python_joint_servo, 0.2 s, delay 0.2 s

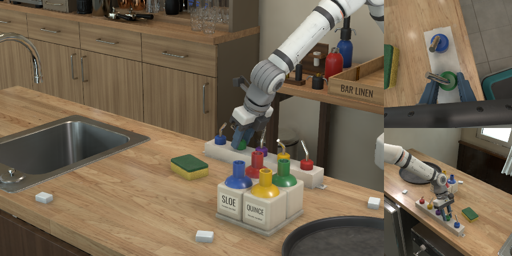R joints 31 34 96 -33 48 -85, 518 -380 61, -11 -40 -91, -97 25 1, 31. Torso joints 506. Base. Camera 1950 439 693, -78 -53 -34, -56 83 -1
arm.servo_j([0.542, 0.599, 1.675, -0.572, 0.832, -1.482])
arm.gripper.move(0.031)
torso.move(0.506)
base.move(0.000, 0.000, 0.000)

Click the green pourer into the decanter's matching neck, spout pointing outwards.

arm.servo_j([0.527, 0.571, 1.602, -0.531, 0.972, -1.432])
arm.gripper.move(0.001)
